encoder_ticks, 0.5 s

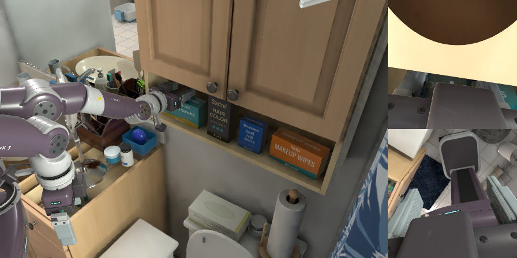R joints -48 12 -8 123 -1 53 49, 284 37 94, 0 0 -100, 0 -100 0, 94. L joints 26 4 90 31 -142 31 150, 595 517 98, 70 70 -15, 71 -71 0, 60. Torso joints 874. Camera 458 -473 703, 14 78 -61, 99 -17 1
1497,2187,1954,3445,2040,2653,2603,94,2349,2093,3067,2400,427,2403,3758,60,874

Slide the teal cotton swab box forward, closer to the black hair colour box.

1496,2181,1958,3443,2040,2656,2604,94,2313,1970,3044,2589,457,2430,3754,94,872
